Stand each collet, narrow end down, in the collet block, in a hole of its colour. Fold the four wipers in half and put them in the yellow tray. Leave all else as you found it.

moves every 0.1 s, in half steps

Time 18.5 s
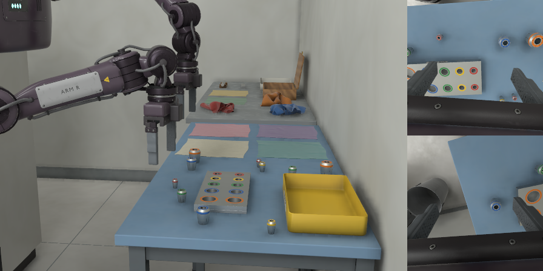C513 R475579528500600500527500596110e393545495 L487574624500600500527500596110e440456658

R497498499 L497498499
B502503501
B505510504
B510519507
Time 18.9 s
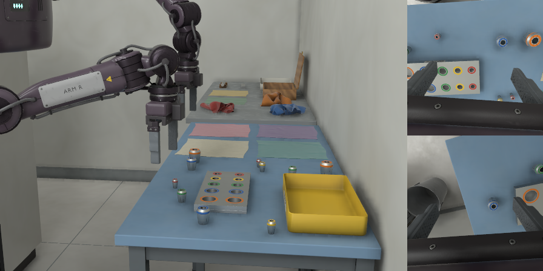C513 R477579530500600500526500596110e395545497 L488573627500600500526500596110e441456660

B516528510
B520536513
B523542515
B526546517
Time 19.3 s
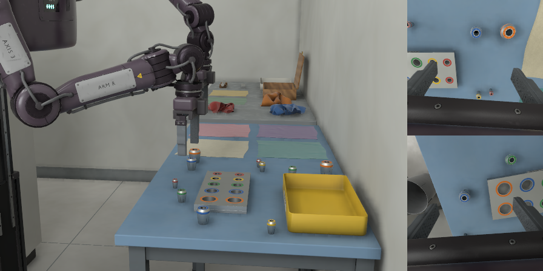C513 R492579549500600500522500597110e410545511 L499574646500600500522500598110e450456675

B527549518
B527550518
B527550518
L495496498 B525547517
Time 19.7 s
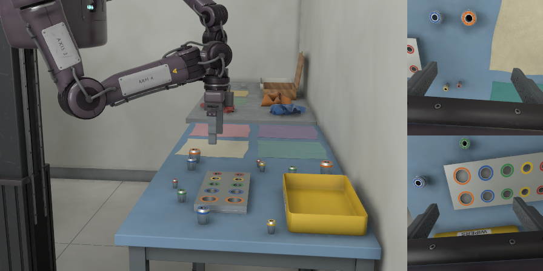C513 R509579575500600500517500599110e429545531 L511574672500600500517500599110e459456698

B523542516
B520536513
B516528510
B511519507
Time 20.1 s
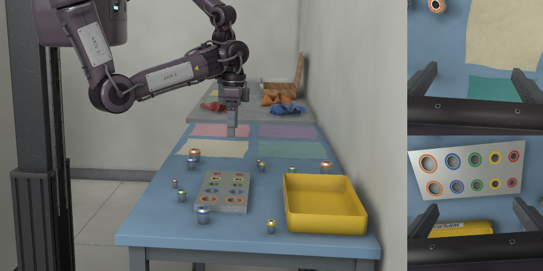C513 R520579593499600500513500599110e442545547 L518574690499600500513501599110e466456715

B506510504
hold
hold
hold
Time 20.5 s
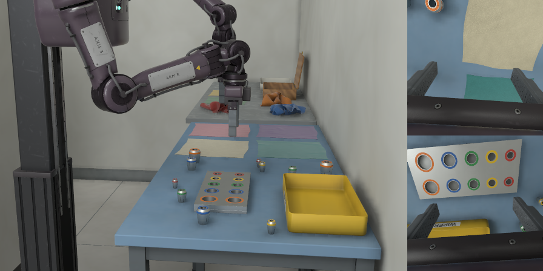C513 R521579593500600500513500599110e444546549 L518573690500600500513500599110e467456718

hold
hold
hold
hold
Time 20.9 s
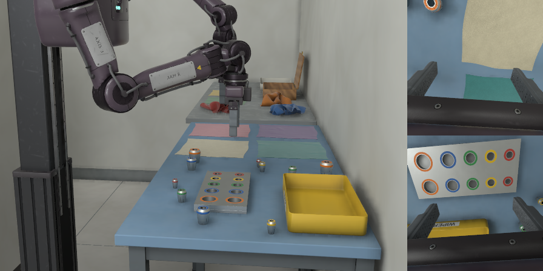C513 R521579594500600500513500599110e445545550 L519574691500600500512500599110e467456718

hold
hold
hold
R497502499 L497502499
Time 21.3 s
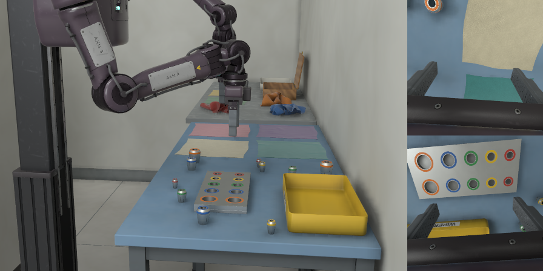C513 R521579594500600500513500599110e445545550 L518574691500600500513500599110e467456718

R498514501e506512504 L498514501e506514498
R498530501e505530502 L498528501e504532499
R499542498e503540503 L497540499e506542498
R499550496e501540504 L499548496e511542494
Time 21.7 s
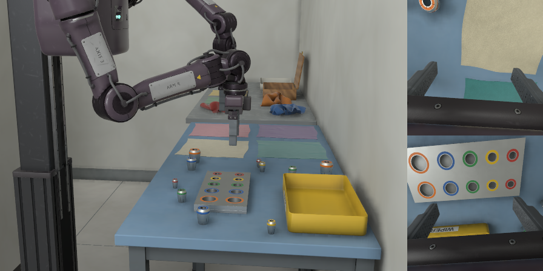C513 R521587594500600500513500599110e445551550 L518582691500600500513500599110e468462718

R497544497e501540504 L497544497e509540495
R497540499e503540503 L496540499e504540499
R497538499e503538503 L496538499e504542499
R497536499e503538503 L496538499e504540499
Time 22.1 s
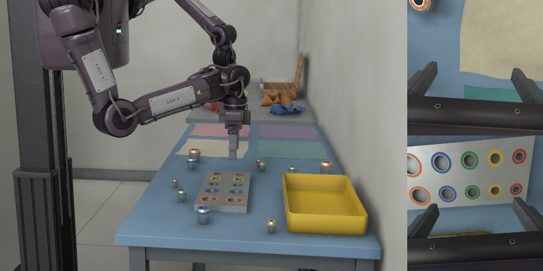C513 R521597594500600500513500599110e444560550 L518591691500600500513500599110e468471717

R497536499e505538502 L497536499e504538499
R497536499e505538502 L497534499e503538497
R497528497e507538502 L497526497e500536500
R497514499e507526502 L497512497e498524501
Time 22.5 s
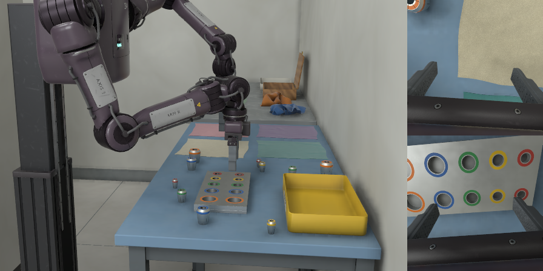C513 R521604594500600500513500599110e445569550 L518599691500600500513500599110e468480717

R497502499
L497498499
hold
hold
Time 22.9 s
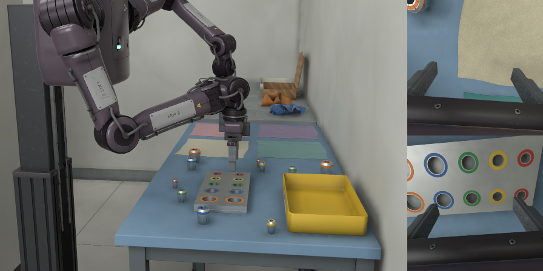C513 R521604594500600500513500599110e445570550 L518599691500600500513500599110e467481718

R489502474500510500460
R480504448500520500460
R471506428500526500460
R466506414500532500460
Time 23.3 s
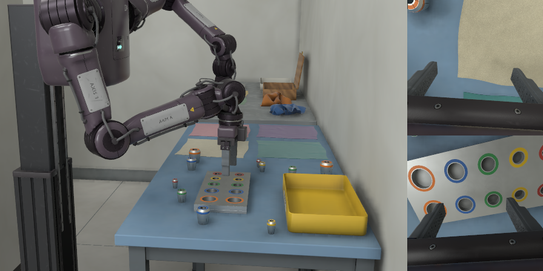C513 R517605582500600500528500596083e440572544 L518599691500600500513500599110e467481718

R464506409500536500470
R462506409500536500500
R463506411500534500500
R465508411500534500500
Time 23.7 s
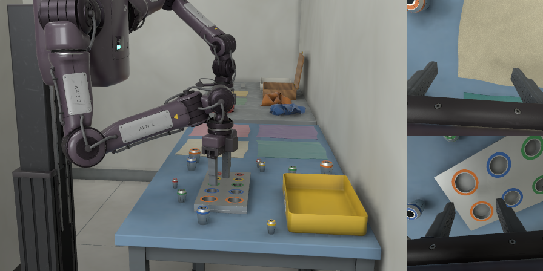C513 R509607562500600501553499585060e428574534 L518599691500600500512500599110e467481718

R464508409498536501500
R465506411498536501500
R467506416500532500500
R470506426500528500500
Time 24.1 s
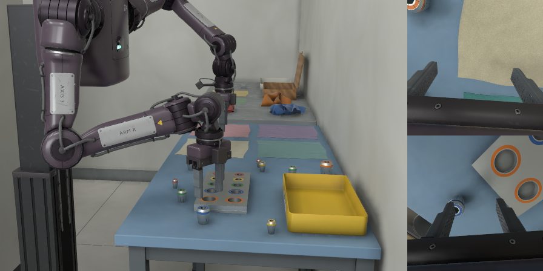C513 R502608543500600501574499568060e417574529 L518599691500600500513500599110e467481718

R478504442497522499500
R483502457497516499500
R489502474500508500500
hold
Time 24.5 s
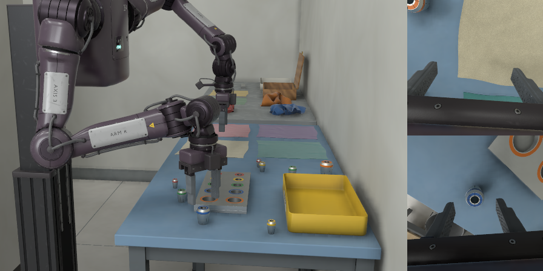C513 R499609535501600500580499560060e413573528 L518599691500600500513500599110e467481718

hold
hold
hold
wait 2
R495500498
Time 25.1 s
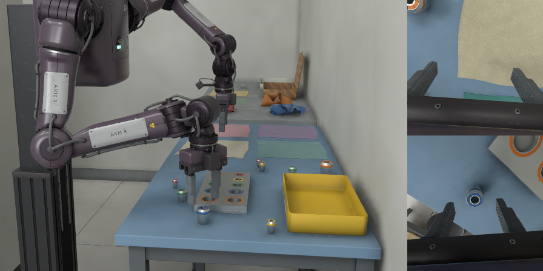C513 R499609535500600500580500560060e413573528 L518599691500600500513500599110e467481718

hold
hold
R497498499500502500500
hold
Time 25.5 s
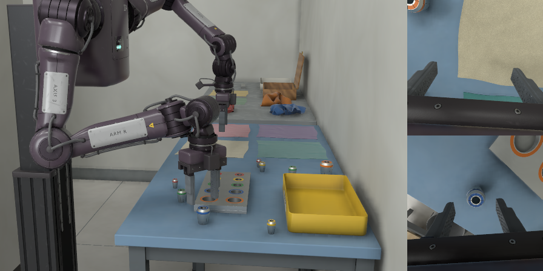C513 R499609535500600500581500559060e412573528 L518599691500600500513500599110e467481718

R499508498
R500526500
R498538501
R497542499
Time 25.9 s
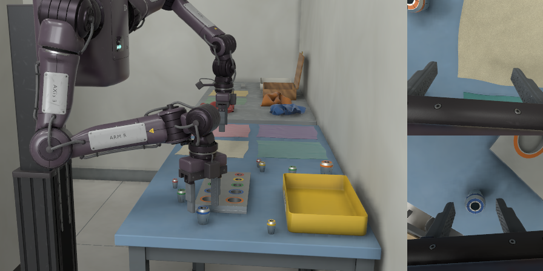C513 R499615535500600500581500559060e412574530 L518599691500600500513500599110e467481718

R499532498500500500500
hold
hold
R497498499500500500463
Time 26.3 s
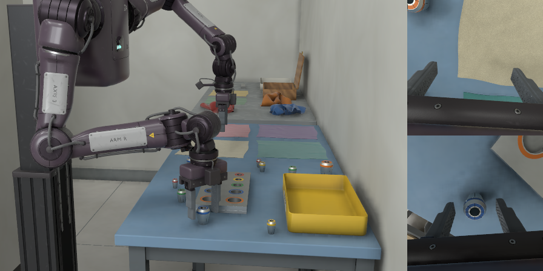C513 R499618535500600500580500559060e411574532 L518599691500600500513500599110e467481718

hold
hold
hold
hold
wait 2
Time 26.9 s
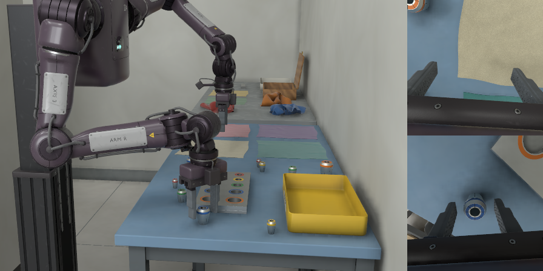C513 R499618535500600500580500559048e411574532 L518599691500600500513500599110e467481718

hold
hold
hold
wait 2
R497480499
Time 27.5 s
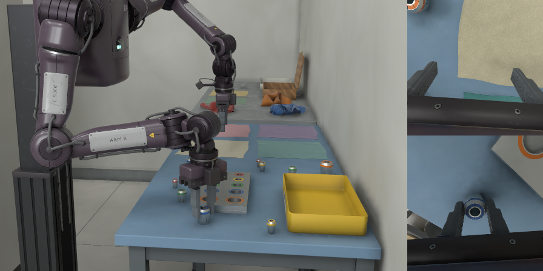C513 R499618535500600500580500559032e411574532 L518599691500600500513500599110e467481718

R499460504
R503460527
R506470553
R507484569
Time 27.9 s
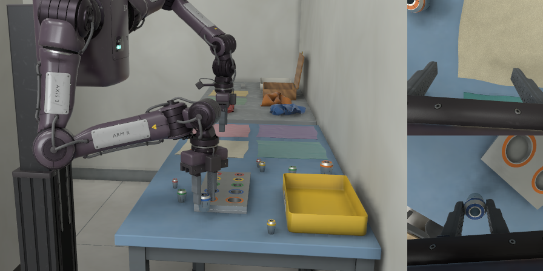C513 R500611542500600500580500559032e414574528 L518599691500600500513500599110e467481718

R512494576
R510498579
R510498577
R510498577
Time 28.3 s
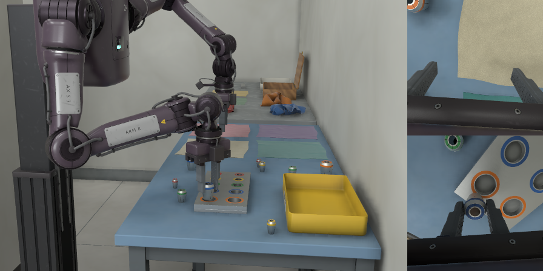C513 R503610559499600499580501559032e422574528 L518599691500600500513500599110e467481718

R510498577
R508498571
R507498563
R506502549
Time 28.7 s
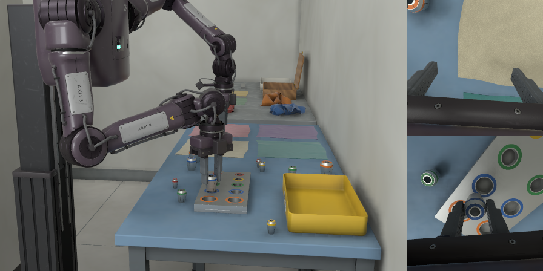C513 R505610575499600500580501559032e429574533 L518599691500600500513500599110e467481718

R502506531
R499504515
hold
hold
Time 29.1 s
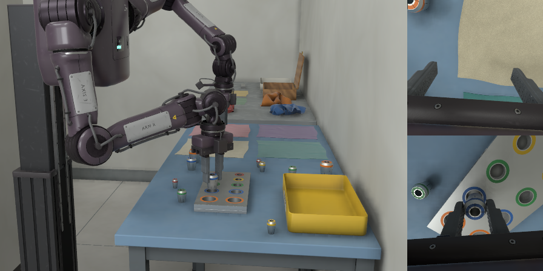C513 R505611580500600500580500559032e431574535 L518599691500600500513500599110e467481718

hold
hold
R497502499
R497506499
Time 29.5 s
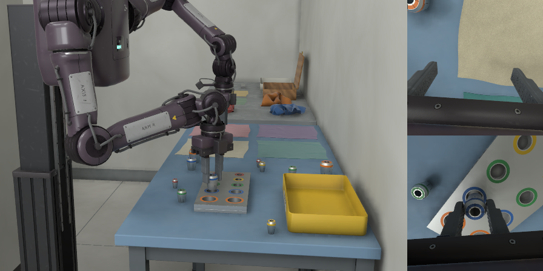C513 R505612580500600500580500559032e431574535 L518599691500600500513500599110e467481718

R497510499
R497512499
R497514499499500498500
R497512499
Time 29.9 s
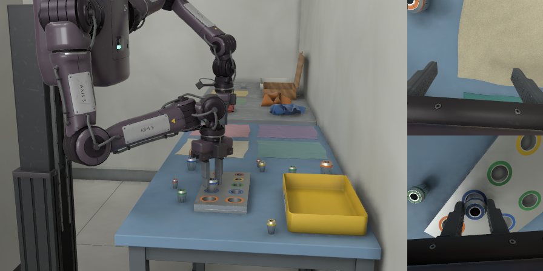C513 R505615580500600500580500559032e430574536 L518599691500600500513500599110e467481718

R497508499
R497506499
hold
hold
R497502499502500499515
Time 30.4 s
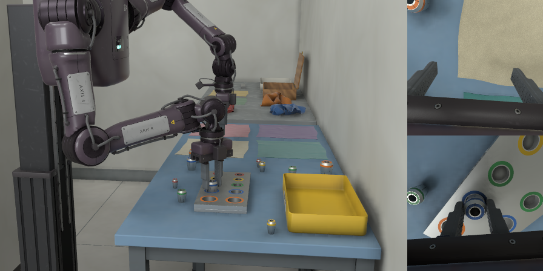C513 R505616580500600500580500559032e429574536 L518599691500600500513500599110e467481718

hold
R497502499500500500500
hold
hold
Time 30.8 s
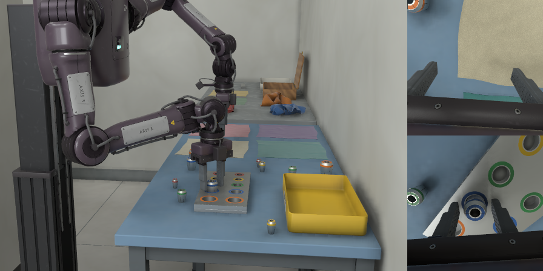C513 R505616580500600500580500560047e429574536 L518599691500600500513500599110e467481718

hold
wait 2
R497476499
R494458496
R469464485
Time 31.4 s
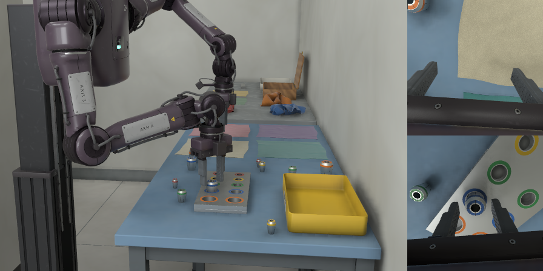C513 R505612580501600500580500559047e430574534 L518599691500600500513500599110e467481718

R440482474
R424496469
R421502468
R438504473
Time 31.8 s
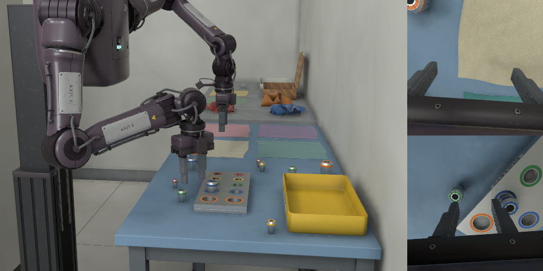C513 R490610574501600500580499559047e419573524 L518599691500600500513500599110e467481718

R457504481
R480504490501500502500
hold
hold
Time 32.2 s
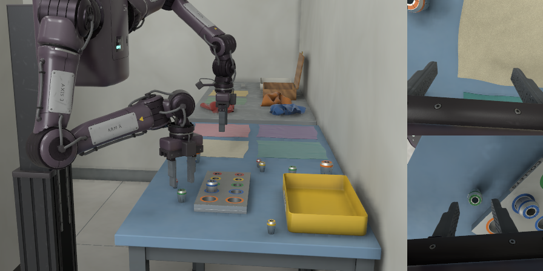C513 R485611571500600500580500559047e414572521 L518599691500600500513500599110e467481717

R497498499
hold
hold
R497516499
